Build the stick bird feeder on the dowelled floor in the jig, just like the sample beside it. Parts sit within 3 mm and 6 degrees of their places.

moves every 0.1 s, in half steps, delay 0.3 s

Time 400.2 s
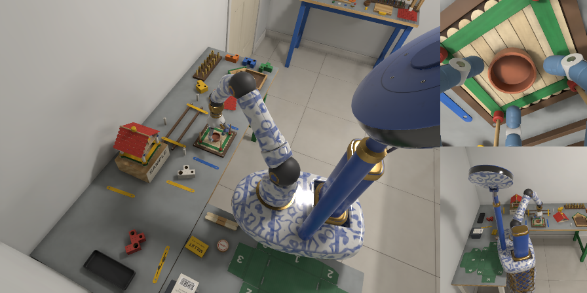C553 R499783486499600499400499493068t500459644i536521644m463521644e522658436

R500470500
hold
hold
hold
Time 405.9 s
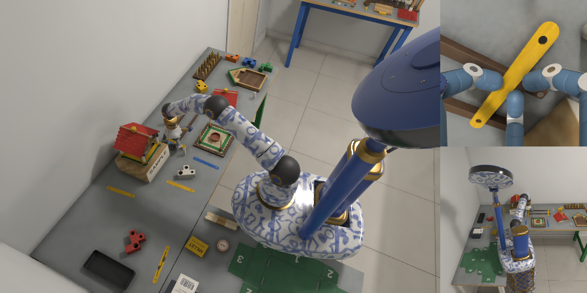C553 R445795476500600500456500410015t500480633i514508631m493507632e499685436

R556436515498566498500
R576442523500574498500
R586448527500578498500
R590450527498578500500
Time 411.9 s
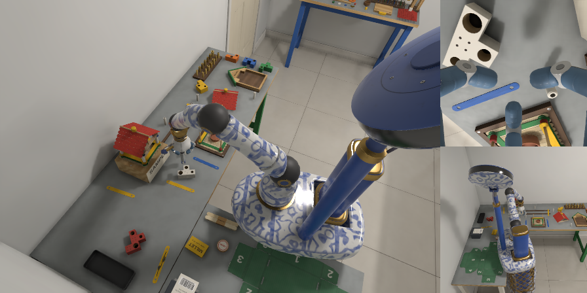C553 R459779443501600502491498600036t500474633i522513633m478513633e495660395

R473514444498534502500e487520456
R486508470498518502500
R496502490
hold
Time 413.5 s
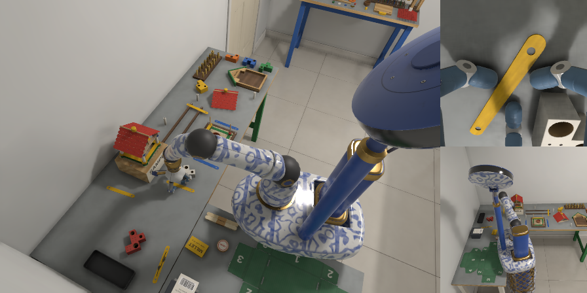C553 R453799418500600500537500593036t500474633i522513632m478513632e487671381

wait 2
Rt500503500i496498500m504498500
Ri496498500m504498500
Rt500502500i496498500
Rt500498501i497498501m499500501
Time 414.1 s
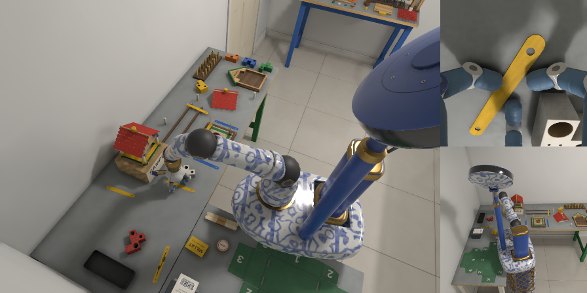C553 R453799418500600500537500593027t500480632i519511632m481511632e487671381

Rt500498500i497497500
Rt500499500i500499500m500499500
Rt500502499i499498499m503498499
R502500498t500503499i499499499
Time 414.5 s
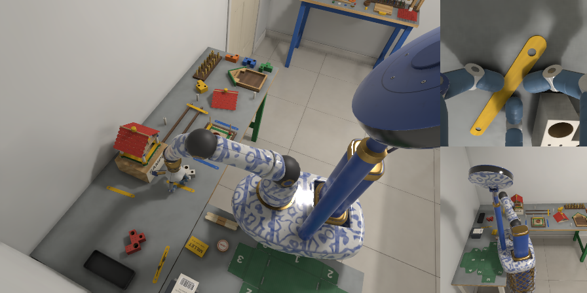C553 R453799418500600500537500593022t500480632i515509632m484510632e487671381

R500492500i498498499m503498499
R500474500500496500500t500503499
R502452500500488500500t500504499
R524438506500476500500
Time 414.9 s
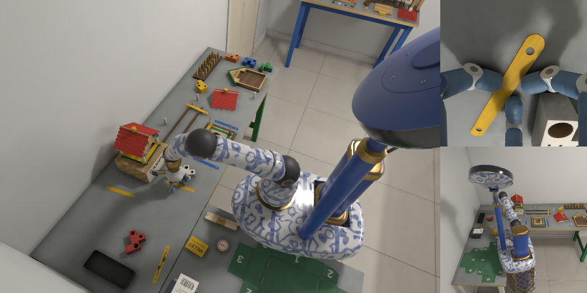C553 R453799418500600500537500593020t500480632i514509632m485509632e487671381

R560440513500462498500
R586448525500452500500
R597462537500448500500
R595470553500448498500
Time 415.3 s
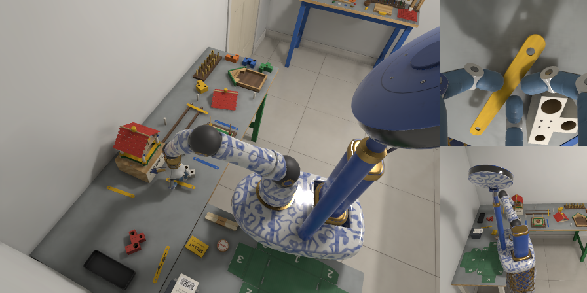C553 R455790418500600500529500596019t500480633i513509632m486509631e491664381

R589472567500448498500
R581472577500448498500
R575472583500448498500
R569472587502448500500
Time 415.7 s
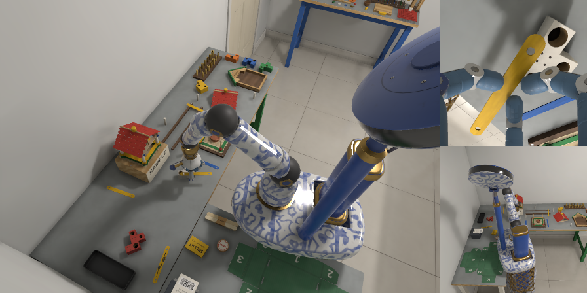C553 R474782425499600500492500600019t500480633i513509632m486509631e503651390

R567472589502448500500
R565472591502448498500
R565472591500448498500
R563472591500450500500
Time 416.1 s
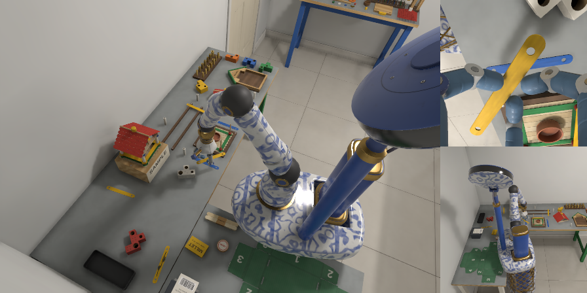C553 R493775444499600500451500587019t500480633i513509632m486509631e517644407

R563476591502450500500
R555490577502454500500
R539510555502462498500
R522518532500476498500
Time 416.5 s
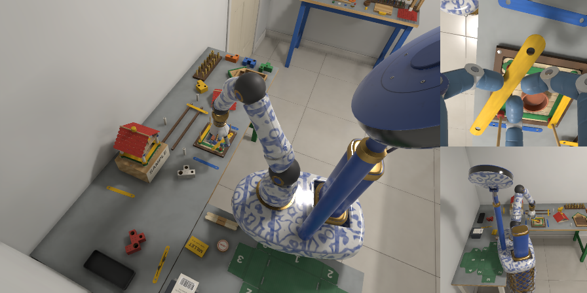C553 R505769461499600500425500566019t500480633i513509632m486509631e525643415

R508512512500490500500
hold
hold
R498500500
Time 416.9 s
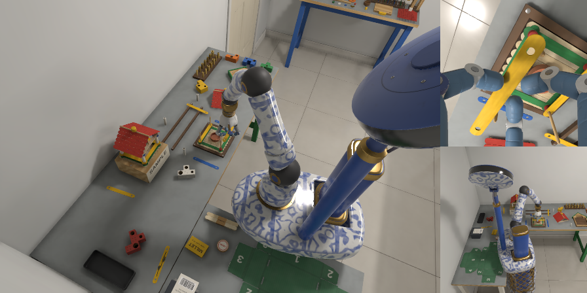C553 R514770474500600499410500543019t500480633i513509632m486509631e529645424

R492502504
R482506508
R476508510
R478510508
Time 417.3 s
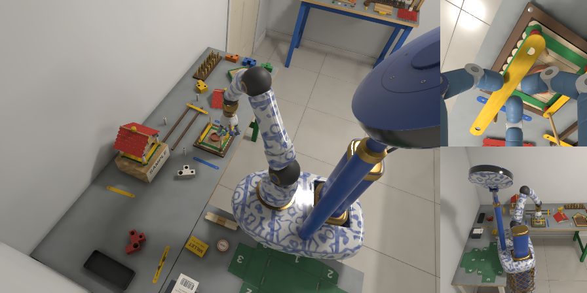C553 R514771474500600500409500542019t500480633i513509632m486509631e529645424

R486510504
R494510502502502500500
R498512502
R500512500
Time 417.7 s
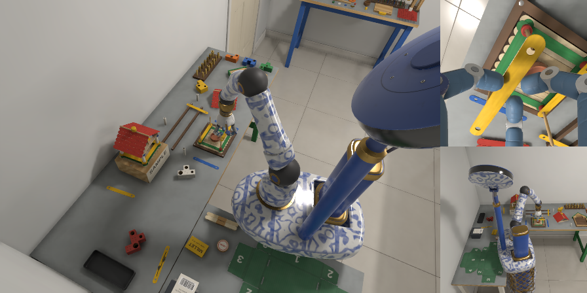C553 R510772476500600500409500542019t500480633i513509632m486509631e526648426

R500518500
R500528500e486516512
R500538500
R500544500
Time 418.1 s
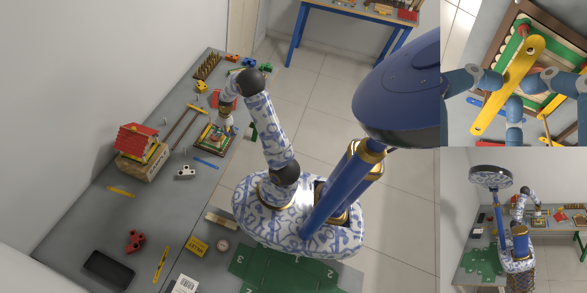C553 R510775476500600500410500543019t500480633i513509632m486509631e525649427

R500548500t500504497
R500546500
R500540500
R500530500
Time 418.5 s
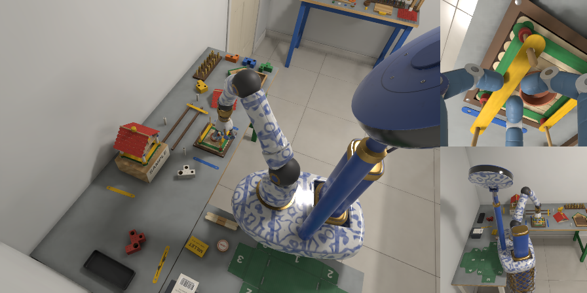C553 R510782476500600500410500543019t500480633i513509632m486509631e522653431

R500518500
R500508500
hold
R500500500
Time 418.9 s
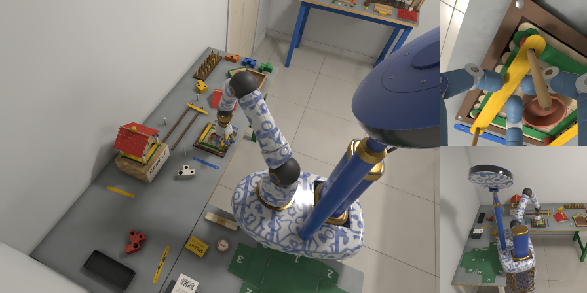C553 R510791476500600500410500543019t500481633i513509632m486509631e520658435

hold
Rt500502499i500499500m500499500
R500498500t500500499i500499500m501500500
Rt500499500i501500500m499501500
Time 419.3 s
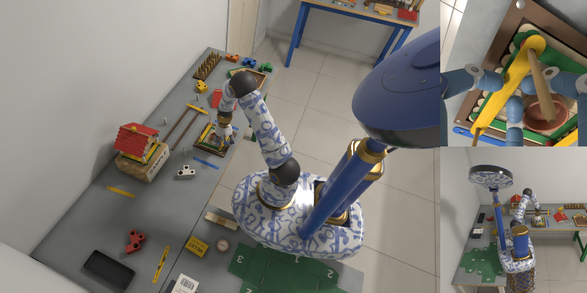C553 R510792476500600501410500543019t500481632i513509632m486510632e520659436

R500496500t500498500i502501500m498501500
R500482500t500497500i503502500m497501500
R500456500t500493500i508504500m493503500
R500428498t500495500
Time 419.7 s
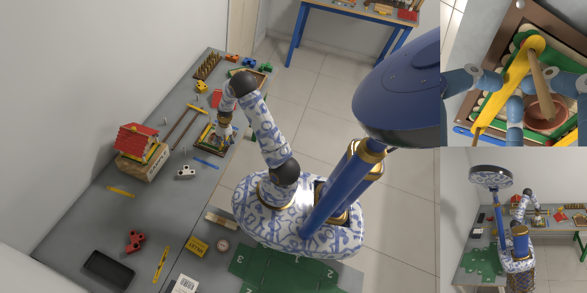C553 R510792476500600501410500543020t500480632i513509632m486510632e520659436

R498406496500498500500m495502501
R480416476498490500500i503501501m497501501
R455446449498476498500
R435476427500468498500
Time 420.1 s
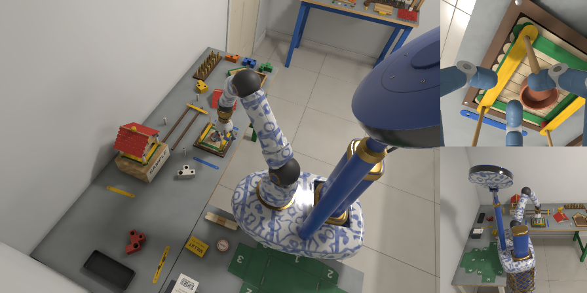C553 R509778476500600501410499543034t500474632i521513632m479513632e524650428

R427492417500464500500
R425500415498464500500
R425502415498464500500
R425502415500464500500
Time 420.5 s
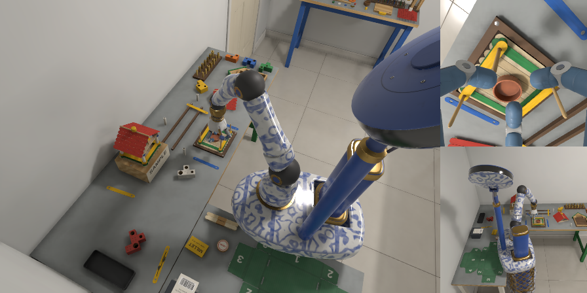C553 R499770465500600501404500526036t500474632i522513633m478513632e524645419

R427500415500464500500
R427500415500464500500
R425502415498464502500
R425500415498464502500
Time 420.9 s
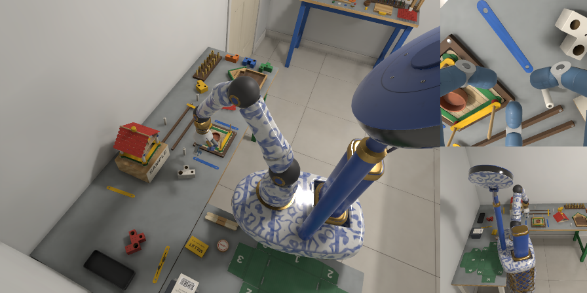C553 R481771445500600501400500496036t500474632i522513633m478513632e517644409

R425500415498464500500e467512460
R425500415500464500500
R425502413500464502500
R427500415500466502500
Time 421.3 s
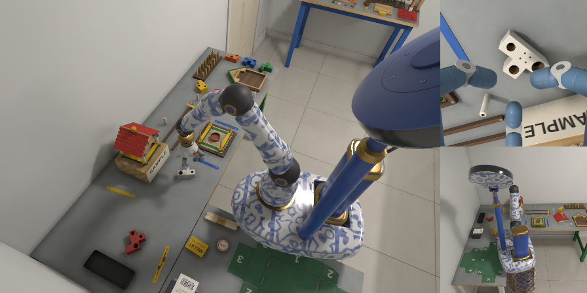C553 R465771427500600500405500470036t500474632i522513633m478513632e511646401

R427500415498466500500
R425500415498464500500
R425500417500464502500
R425500415500464502500
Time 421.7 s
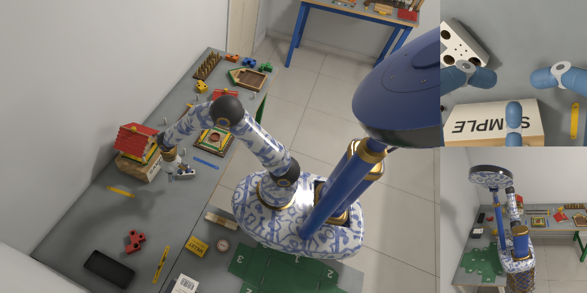C553 R448771409501600500416501446036t500474632i522513633m478513632e504651394

R427502415500464502500
R427502417498464502500
R425500417498464502500
R425500417500466502500
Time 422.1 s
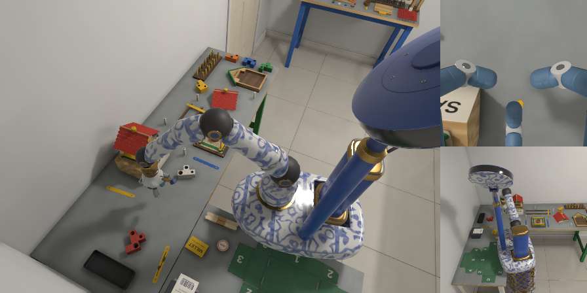C553 R432771391501600501433501426036t500474632i522513633m478513632e496658387

R427500415500466502500
R435500425500468502500
R447500443498474502500
R465500462498484502500
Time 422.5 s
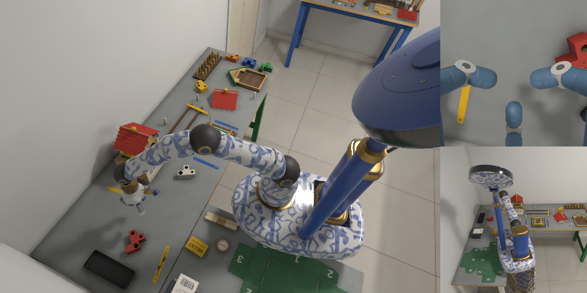C553 R416771373500600500454501411036t500474632i522513633m478513632e487671381

R486500484
hold
hold
hold
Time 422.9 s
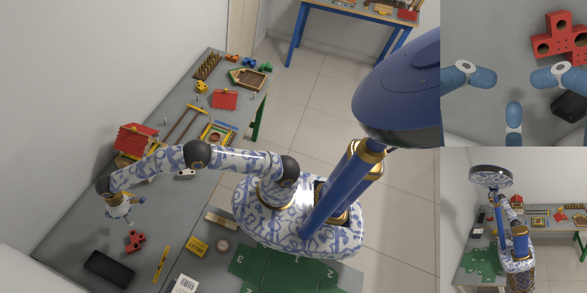C553 R408772364500600500467500406036t500474632i522513633m478513632e483679377

hold
B500496500
R500500500 B499485500
B498471500
B497463500
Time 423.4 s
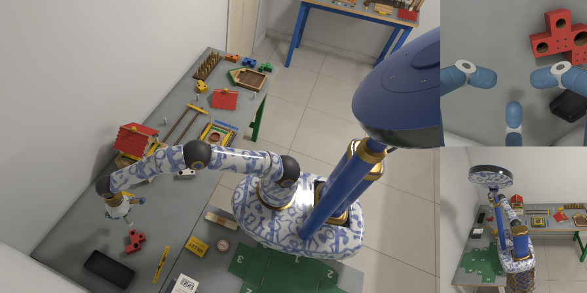C553 R408772364500600500466500406036t500474632i522513633m478513632e483679377

B497464500
B498474500
B500488500
B507492500
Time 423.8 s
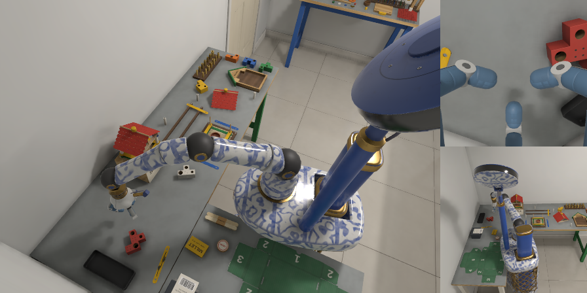C553 R411772377500600500466500406036t500474632i522513633m478513632e487679390

B516486501
B525476502
B530470501
B531468501
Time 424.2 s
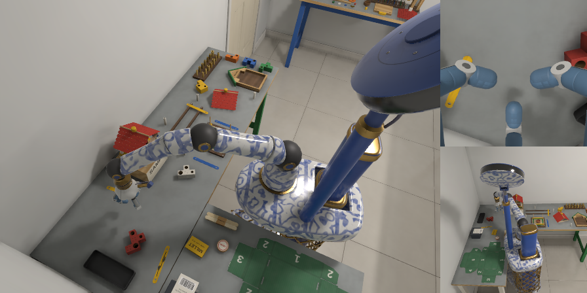C553 R412772381500600500466500406036t500474632i522513633m478513632e487679394

B528471502
B522478502
B512488501
hold
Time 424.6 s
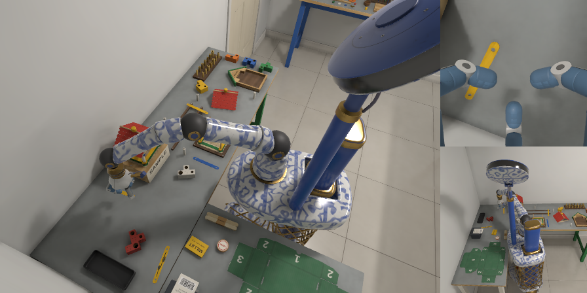C553 R402772395500600500467500406036t500474632i522513633m478513632e478679408

hold
hold
hold
hold
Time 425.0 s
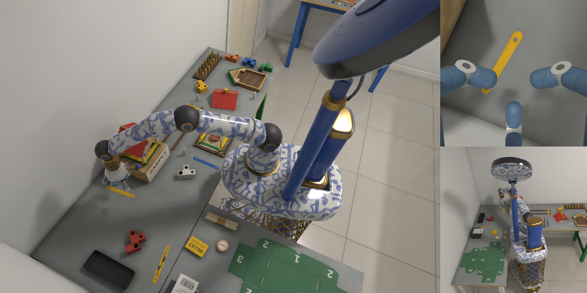C553 R398772401500600500467500406036t500474632i522513633m478513632e473680415

hold
R500528500
R498556498
R496564498
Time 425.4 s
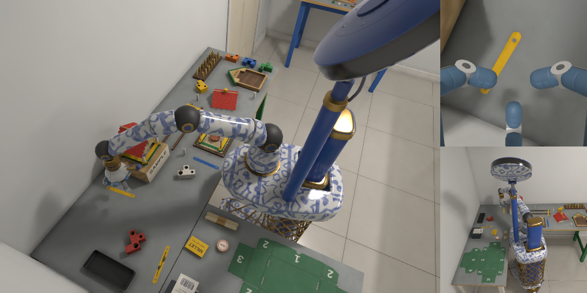C553 R398772401500600500467500406036t500474632i522513633m478513632e473679414

R498556498
R500534500
R500512500
hold
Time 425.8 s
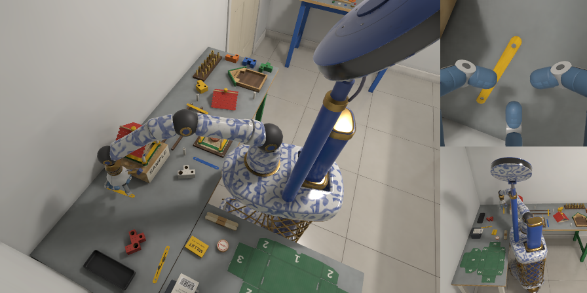C553 R397781401500600500467500406036t500474632i522513633m478513632e471685414

hold
hold
R488514504
R476530508
R470546512
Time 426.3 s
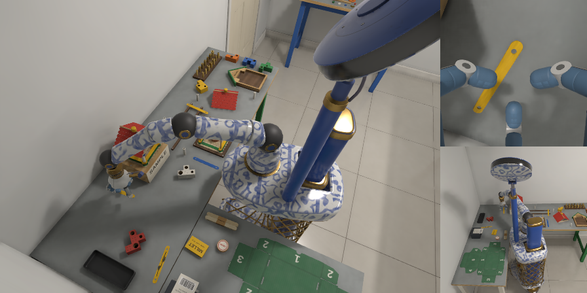C553 R397785401500600500467500406036t500474632i522513633m478513632e470688414

R472548512500502500500
R482544506
R492536502
R498524500
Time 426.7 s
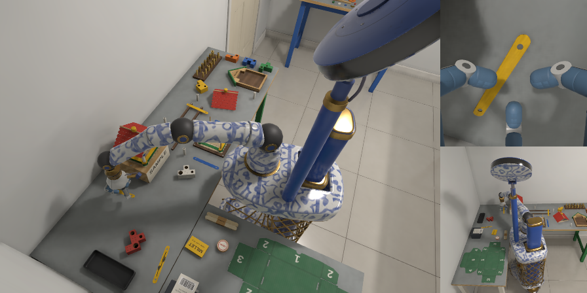C553 R393792403500600500467500406036t500474632i522513633m478513632e467701414

R498516500
hold
R500504500
hold
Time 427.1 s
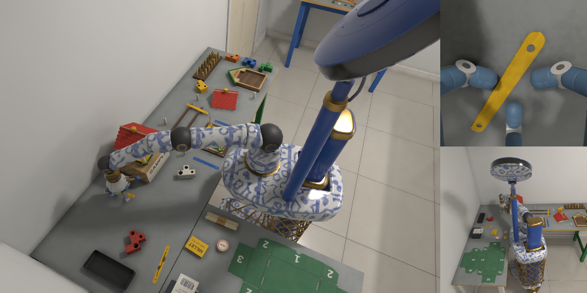C553 R391799403500600500466500406036t500474632i522513633m478513632e466707414

Rt500500501
Rt500504501i498499501m502499501
Rt500506500i496497500m504498500
Rm504497500
Rt500503500i496497500m504497500
Rt500502501i496498501m504498501
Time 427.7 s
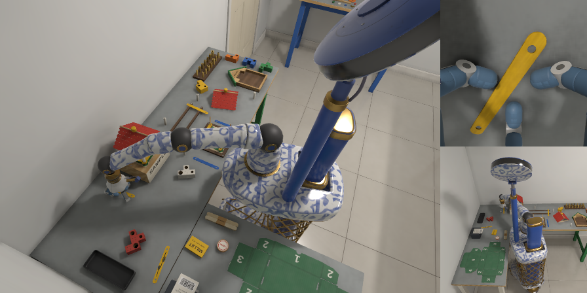C553 R391799403500600500466500406034t500476632i522513633m479513632e466708414

Rt500502501i496498501m504498501
Rt500503500i496498500m504498500
Rt500499500i501500500m504497500
Ri501500500m504497500
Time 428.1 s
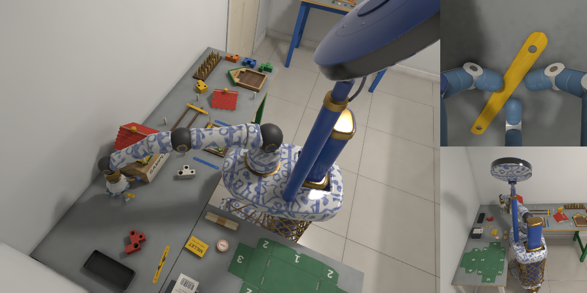C553 R391799403500600500466500406024t500480632i517510632m483510632e466708414

R502504500m504497500
Rt500502500i497498499m501499499
Rt500504499i496497498m501498498
R502502500
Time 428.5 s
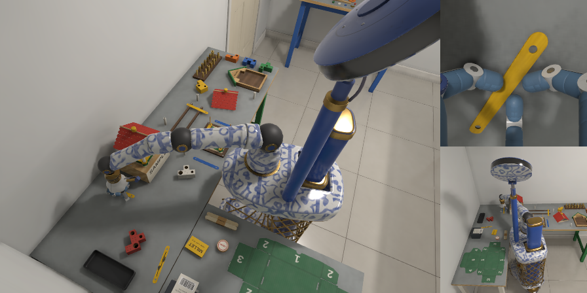C553 R391799403500600500466500406020t500480632i516509632m488508633e466708414

R502496500
R504486498m500497499
R510468494i498498499m501497499
R520452486
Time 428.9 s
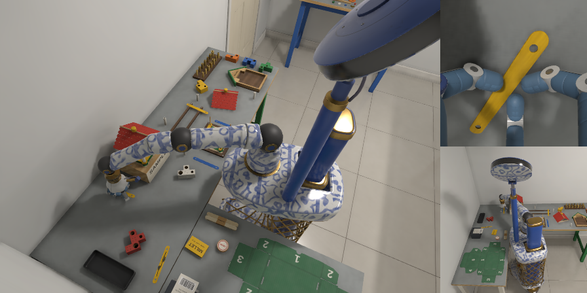C553 R391799403500600500466500406018t500480632i513509632m489509632e466708414

R546452467500502500500
R575460449
R589466441500504500500
R591468439500504498500
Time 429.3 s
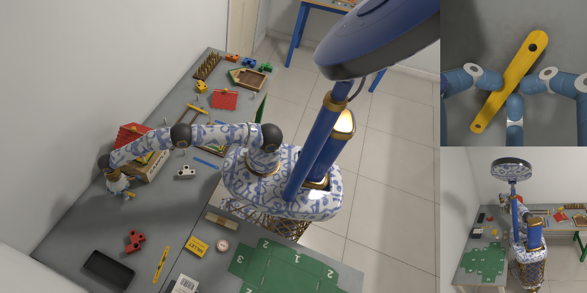C553 R393794402500600500466500406017t500480633i512508631m489508632e467699413

R591468439
R591468439500502498500
R591470439500504498500
R591470439
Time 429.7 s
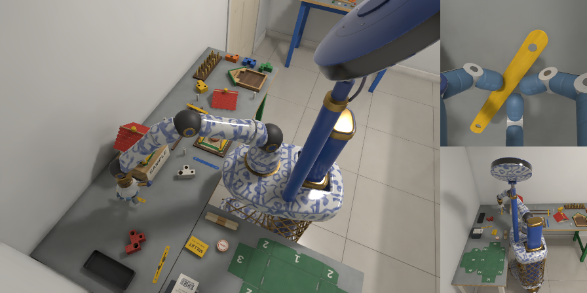C553 R412785388499600500464500407017t500480633i512508631m489508632e477673407

R589470439500502498500
R589470439500502498500
R591470439500504498500
R589470441
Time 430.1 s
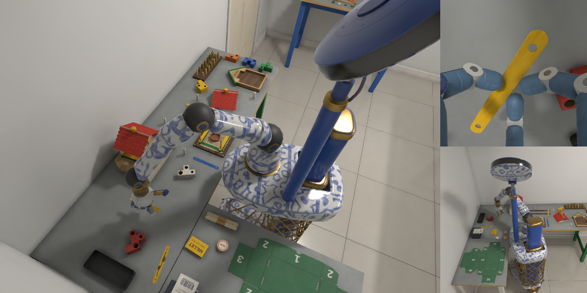C553 R431779375499600500462499408017t500480633i512508631m489508632e488660400

R589468441500502498500
R589468439500502498500
R589470439500504498500
R585472443i500498500
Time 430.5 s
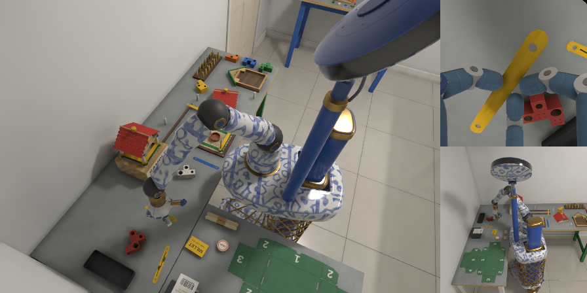C553 R448773364499600500460499408017t500480633i512508631m489508632e497653395

R571476453500502498500
R552482465
R528490482i499498499
R508496494
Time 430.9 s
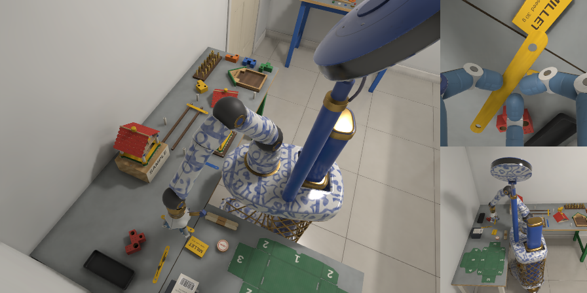C553 R466767351499600500458499409017t500480633i512508632m489508632e509646391

hold
hold
B499498500
B496494500
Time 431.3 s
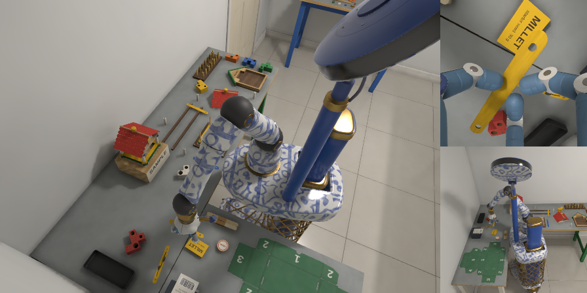C553 R474764346500600500457500410017t500480633i512508632m489508632e513644390

B491487500
B486479500
B481472500
B478467500
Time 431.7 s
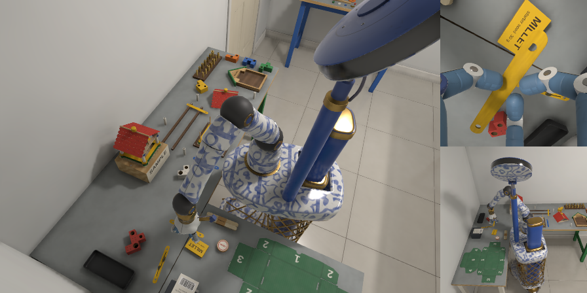C553 R474764347500600500457500410017t500480633i512508632m489508632e513645390

B475462499
B473459499
B472457500
B471455500
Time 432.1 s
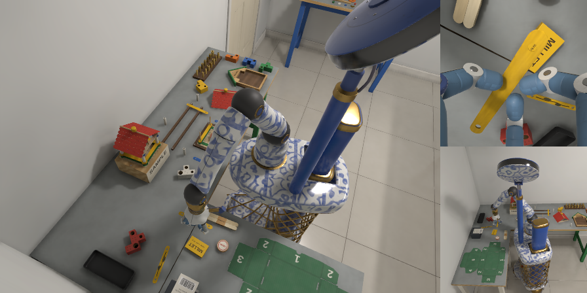C553 R483764356500600500457500410017t500480633i512508632m489508632e522645400

B470455500
B471457500
B473460500
B477464500
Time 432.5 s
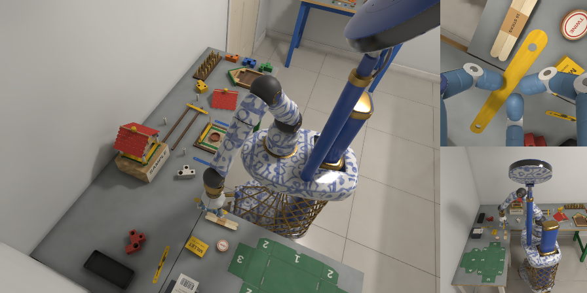C553 R498764372500600500457500410017t500480633i512508632m489508632e538645416

B480468499
B483474500
B487481500
B492488500
